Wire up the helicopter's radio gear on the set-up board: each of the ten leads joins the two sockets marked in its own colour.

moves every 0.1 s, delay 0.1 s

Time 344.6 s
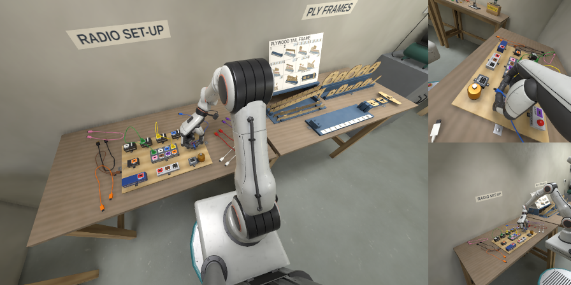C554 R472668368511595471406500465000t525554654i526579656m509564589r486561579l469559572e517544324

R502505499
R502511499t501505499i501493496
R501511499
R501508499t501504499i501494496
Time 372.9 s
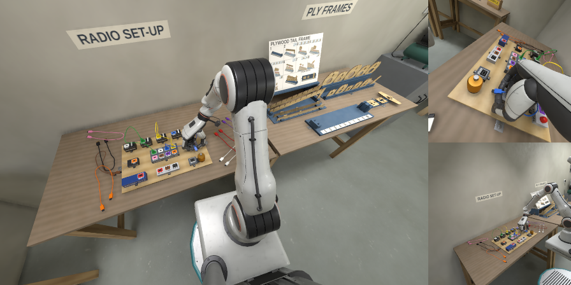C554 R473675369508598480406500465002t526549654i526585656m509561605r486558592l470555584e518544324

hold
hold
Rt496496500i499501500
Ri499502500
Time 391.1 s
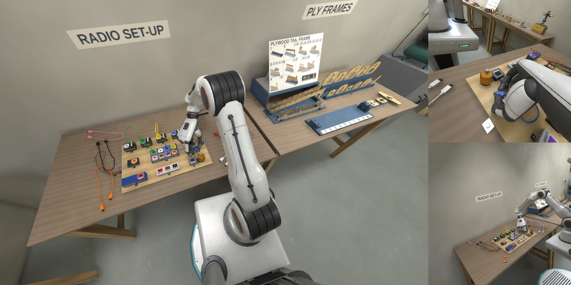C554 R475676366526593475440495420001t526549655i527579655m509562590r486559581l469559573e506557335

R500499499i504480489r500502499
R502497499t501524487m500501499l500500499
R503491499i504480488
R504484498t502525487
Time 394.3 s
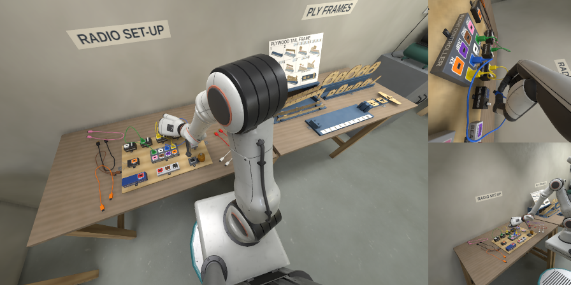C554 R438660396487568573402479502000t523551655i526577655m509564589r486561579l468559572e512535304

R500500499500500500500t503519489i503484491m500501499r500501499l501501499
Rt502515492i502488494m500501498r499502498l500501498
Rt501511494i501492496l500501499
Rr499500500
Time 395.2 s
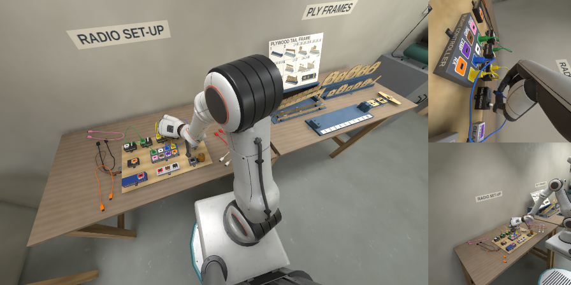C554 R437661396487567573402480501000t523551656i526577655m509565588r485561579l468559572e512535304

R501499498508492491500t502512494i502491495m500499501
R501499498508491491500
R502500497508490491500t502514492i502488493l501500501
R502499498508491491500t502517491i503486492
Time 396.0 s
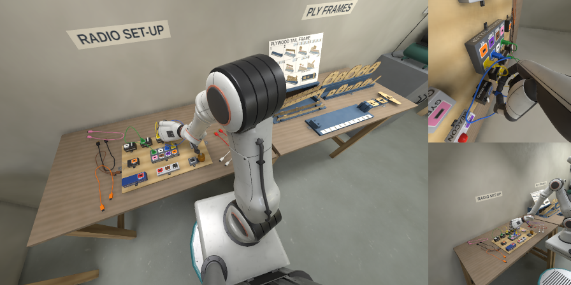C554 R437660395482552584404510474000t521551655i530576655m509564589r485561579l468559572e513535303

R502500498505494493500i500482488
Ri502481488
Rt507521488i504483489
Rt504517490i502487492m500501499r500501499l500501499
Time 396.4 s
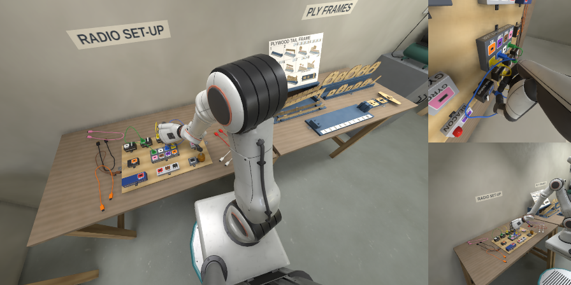C554 R438660395480548585407519468000t522551656i527577655m509564589r485561579l468559572e513535303

R501499500500500500500t504513493i502490495m500501498r500501498l500501498
Rt504511494i502492496r500501499l500501499
R501501499500502504500m499500500l501500500
R500503498500504510500m500499501r500500501l501499501
R501504499500504510500t503513493i501491495r500499501
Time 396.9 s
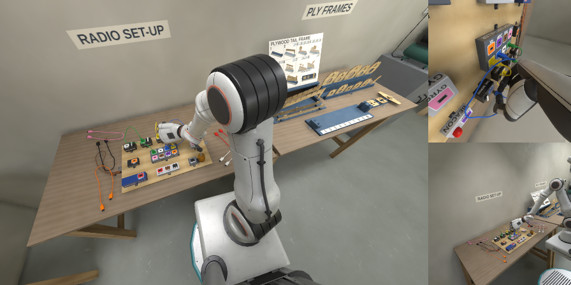C554 R437661395480548586406515470000t523550656i527576656m509565587r486562578l468560571e512535305

R501504500501502505500t503515492i501489494m500500501
R501503500t503518490i502487492
R501504499t504517491i503488493
Rt503513493i502491495r499501499
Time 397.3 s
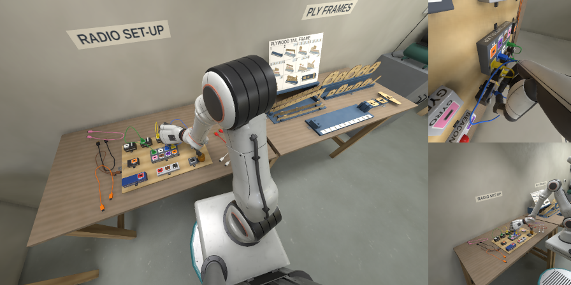C554 R437662395479545587404509472000t522550656i526577655m509564588r486561579l468559572e511537307

R502504499t504515492i502489494
Rt504517490i501487492
Rt505520489i502485491r500500501
Rt506523487i504482489
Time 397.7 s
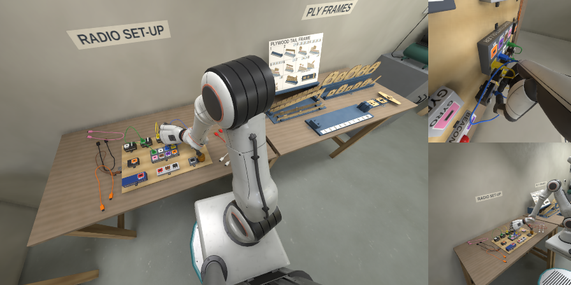C554 R437662395479545587404509472000t521550656i527577655m509564589r485562578l468559571e510537307

R502501499t506524486i503481488
R502499499
R501496500t507526486i504479488
R501495500
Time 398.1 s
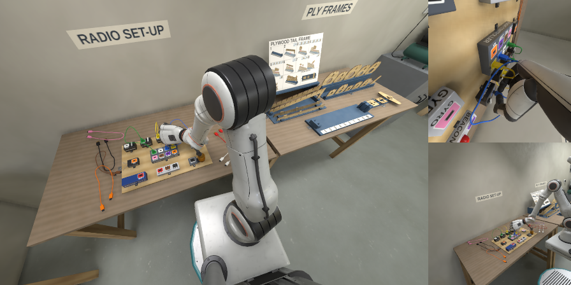C554 R437662395479546586404509472000t522550656i528576655m509564589r485562579l468559572e511536306

R501496499t505522488i502483491r500500499
R502499498t504518490i502487493m500501498r500501498l500501499
R502501498t503514493i501491496
R502502499m500500499r500500499l501500500
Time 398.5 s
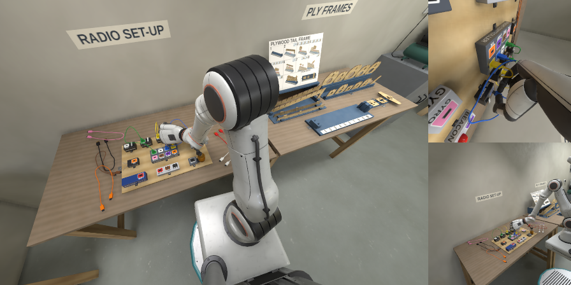C554 R438661394479546586404509472000t523550657i529576656m509565587r486562578l468560571e511536306

R501502500m500499501r500499500
R501503500
R501503499t504515492i502490494r500500501l501500501
Rt504519491i502486493m500500501
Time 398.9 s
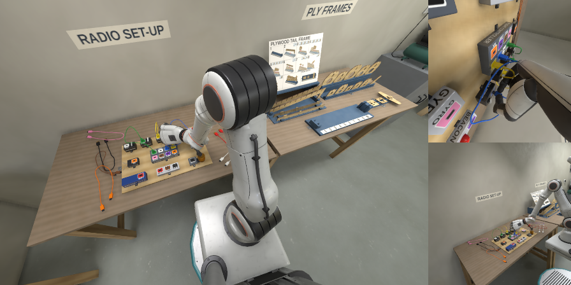C554 R438662395479545587404509472000t522550657i527576656m509564588r486561578l468560571e511537307

R501502500t505521489i502484491
Rt506523487i503482489
Rt506526485i504479487
R502501499t506528484i503478486
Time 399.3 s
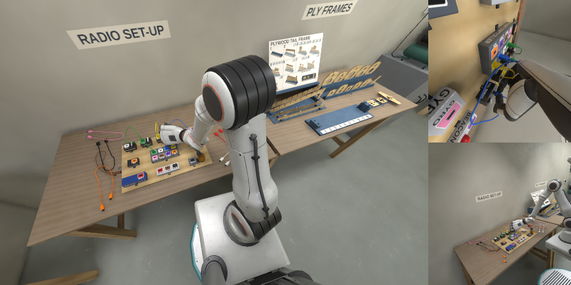C554 R437662395479545587404509472000t522550657i528576656m509564589r486562579l469560572e511537307

R501499499
R501497500
R501495500
Rt506524486i503481489r500500499
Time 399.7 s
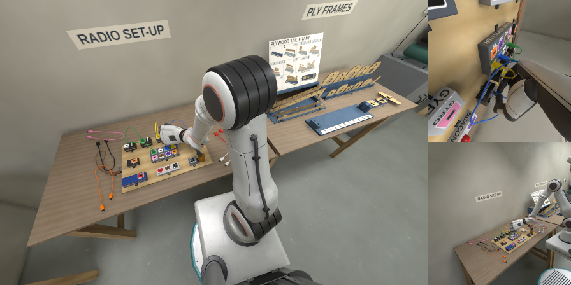C554 R438662394479546586404509472000t522551657i527576656m509564589r486562579l469560572e511536306

R500498500t505520489i502485492m500501498r499501498l500501499
R499500500t504515492i501489495
R500501499m500500499r500500499
R501502499m500499501r500499500l501499501
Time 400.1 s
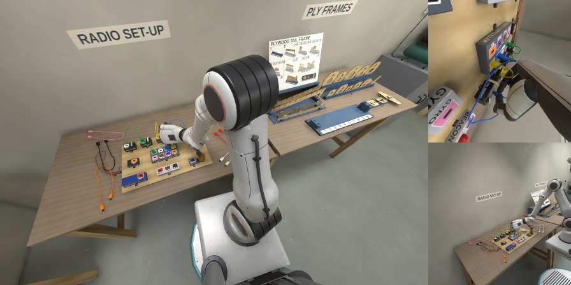C554 R437662395479546586404509472000t521550657i526576657m509565587r485563578l468561571e511536306

R501504499
R501503500
Rt505517491i503488493m500500501
Rt505519490i503485492r500500501
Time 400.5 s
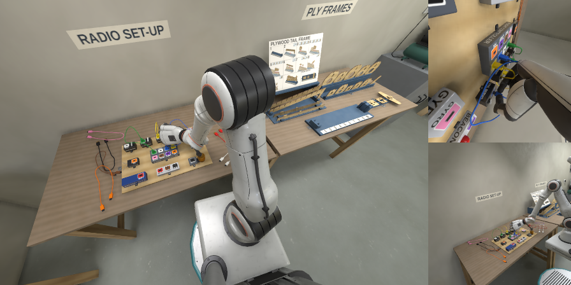C554 R437663395479545587404509472000t521550657i526576657m509564588r485562579l468560571e510537307

Rt505522488i503483490
R502503499t505524487i502481489
R502501499t506527484i503479486
R501498500t507528483i504477485
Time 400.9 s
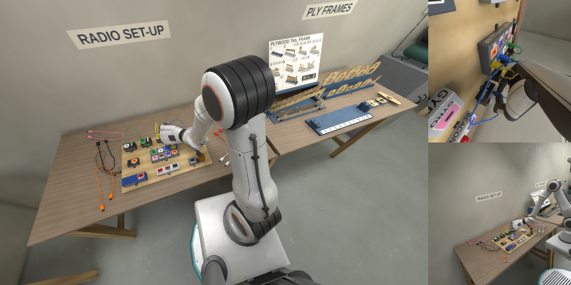C554 R437663395479545587404509472000t521551657i527576657m509564589r486562579l468560572e510537307

R501496501
R501494500t507525486i504481488r500500499
R502495498t506520489i503485491m500501498r500501498l500501499
R503498496t505516492i502489494
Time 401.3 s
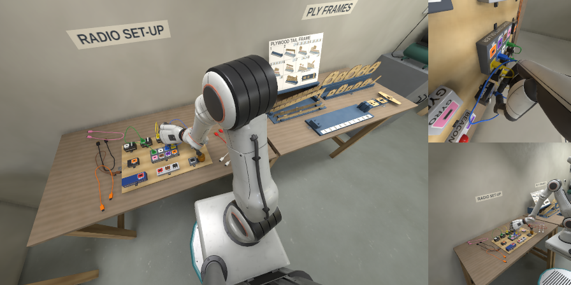C554 R437661395479546586404509472000t521551657i527576657m509564589r486562579l468560572e511536306

R503501497m500500499
R502502499m500499501l501499501
R502503499r500499501
R501503499
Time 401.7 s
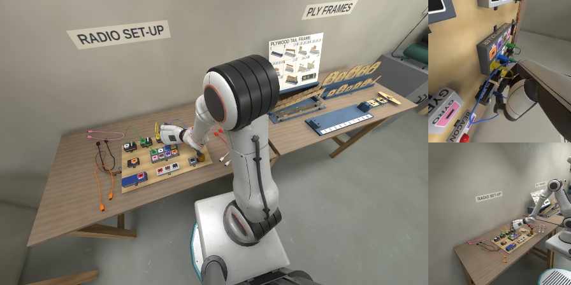C554 R438662394479546586404509472000t521550657i527576657m509564588r486562578l468560571e511536306

R501503499
R501502500
Rt505518491i502487493m500500501
Rt506521489i503484491
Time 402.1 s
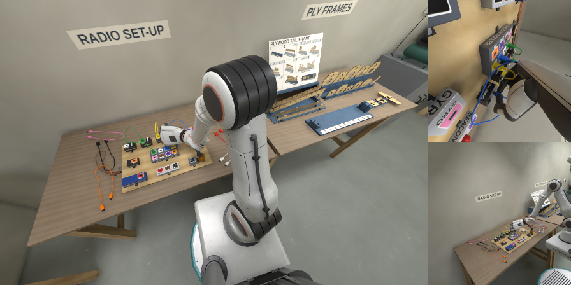C554 R438663394479545587404509472000t521550657i527576657m509564588r486561579l468559572e511537307

Rt506523487i503482489
R500501500500504500500t507526485i505479487
R499501500500511500500t507528483i505477485
R498501499500515500500
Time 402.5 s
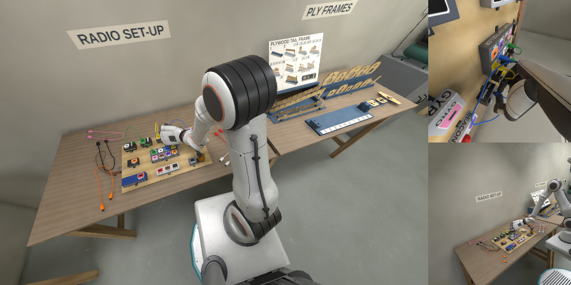C554 R438663394481546587404509474000t521550657i527576657m509564589r486561579l468559572e510536306

R497501499501516500500i505478486
R498501499501516500500
R498501499500515500500
R498501499500514500500
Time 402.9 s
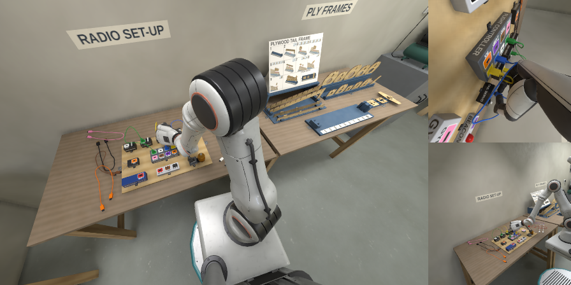C554 R438663394503546589400508499000t521550657i526576657m509564589r486561579l468559572e504537302

R499501499501513500500
R500501498501508500500
R501502498500500500500
R502502498500496500500
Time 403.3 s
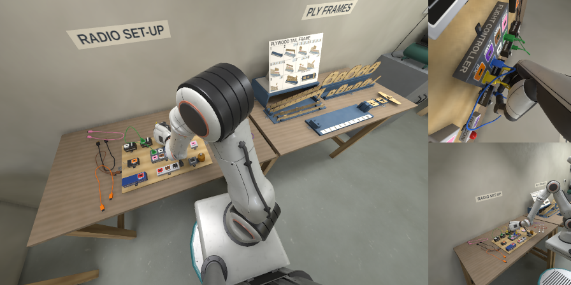C554 R438663394516546588401508514000t521550657i526576657m509564589r486561579l468559572e501538301

hold
hold
R501500499499500499500
R501498499
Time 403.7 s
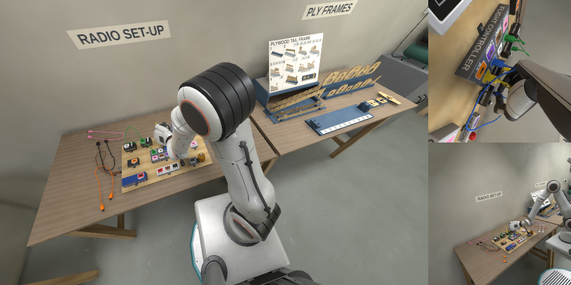C554 R438663394513545588401508510000t521550657i526576657m509564589r486561579l468559572e502537302

R501498498498500499500
R501498498498500498500t507527485i505479487
R501499499t506523487i504483490m500500499r499501499l501501499
R501500500t506518490i503487493m500501498r499501498l500501499
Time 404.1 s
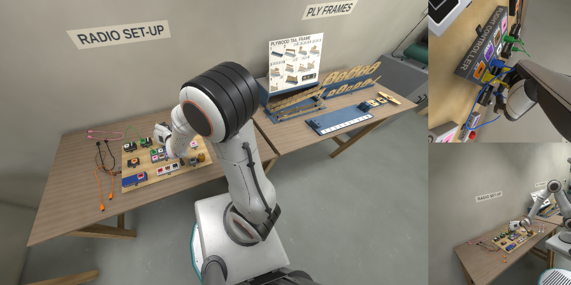C554 R438662394514547587401511510000t521550657i526576657m509564589r486561579l468559572e503537300

R501502500t505516491i502489494
R501502500m501500500r500499500l501500501
Rt504518490i501487493m500499501
Rt506521489i503485491l501499501
